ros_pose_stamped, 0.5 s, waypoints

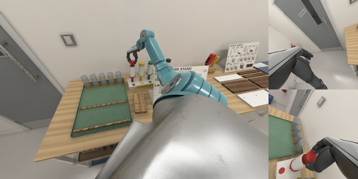R 440 -622 258, 0 0 -100, 100 -6 0, 34, tips 15 22 124, 21 71 125, 4 71 126. L 458 334 529, 0 0 -100, -100 0 0, 96, tips 15 12 123, 21 -106 124, 4 -106 125. Base. Head -58 46. Camera 78 -69 618, 37 -59 -72, -85 -53 0
right_pose: {position: {x: 0.4402, y: -0.6224, z: 0.2576}, orientation: {x: -0.729, y: -0.684, z: -0.001, w: 0.002}}
right_gripper: {position: 0.0340}
right_thumb: {thumb_x: 0.0146, thumb_y: 0.0217, thumb_z: 0.1242}
right_index: {index_x: 0.0207, index_y: 0.0708, index_z: 0.1251}
right_middle: {middle_x: 0.0038, middle_y: 0.0705, middle_z: 0.1256}
left_pose: {position: {x: 0.4583, y: 0.3344, z: 0.5291}, orientation: {x: 0.707, y: -0.707, z: 0.000, w: 0.000}}
left_gripper: {position: 0.0960}
left_thumb: {thumb_x: 0.0151, thumb_y: 0.0120, thumb_z: 0.1231}
left_index: {index_x: 0.0212, index_y: -0.1057, index_z: 0.1242}
left_middle: {middle_x: 0.0041, middle_y: -0.1062, middle_z: 0.1253}
base: {forward: 0.0000, left: 0.0000, turn_left: 0.000}
head: {pan: -1.015, tilt: 0.799}

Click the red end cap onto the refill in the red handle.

right_pose: {position: {x: 0.4431, y: -0.6203, z: 0.2441}, orientation: {x: -0.730, y: -0.683, z: 0.002, w: 0.002}}
right_gripper: {position: 0.0192}
right_thumb: {thumb_x: 0.0182, thumb_y: 0.0545, thumb_z: 0.1130}
right_index: {index_x: 0.0200, index_y: 0.0485, index_z: 0.1183}
right_middle: {middle_x: 0.0043, middle_y: 0.0582, middle_z: 0.1210}
left_pose: {position: {x: 0.4583, y: 0.3344, z: 0.5290}, orientation: {x: 0.707, y: -0.707, z: 0.000, w: 0.000}}
